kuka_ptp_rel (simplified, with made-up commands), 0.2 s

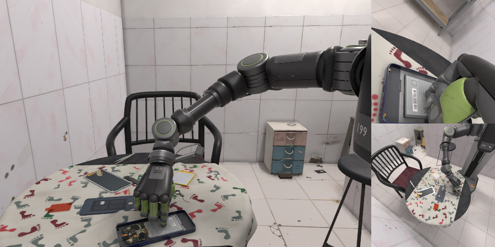R joints 88 50 63 81 -33 -45 -88, 488 -84 17, 1 14 -99, 9 99 14, 0, tips 22 45 76, 21 52 110, 6 50 71, -12 46 64, -26 44 58. Torso joints 587. Camera 399 429 383, 6 -96 -26, -100 -6 -1

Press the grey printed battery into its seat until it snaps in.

PTP_REL {A1 0.02, A2 0.14, A3 -0.06, A4 0.20, A5 -0.04, A6 0.09, A7 0.00}
